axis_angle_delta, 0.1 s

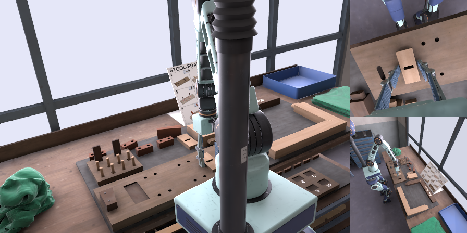R 342 -152 64, -2 0 -100, 10 100 0, 59. Base. Camera -449 490 731, 76 -49 -43, -56 -82 -7

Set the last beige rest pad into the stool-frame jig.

position: 0.4 -0.1 1.8; rotation: 0.31 -0.93 0.20 0.1
base: 0.0 0.0 0.0
